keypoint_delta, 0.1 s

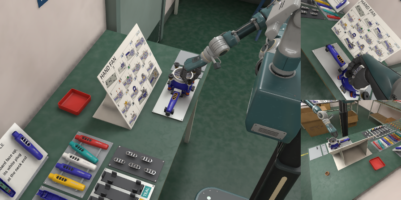R 244 1109 1212, 0 100 1, -100 0 0, 15, tips 5 33 123, 25 63 125, 5 62 125, -10 43 56, -22 42 51. Base. Camera 1963, 4 72 69, 100 -5 0

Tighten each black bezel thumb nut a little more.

R500500501504501500495501500t502498500i500502500m500501500r500500500l500500500 B500500500
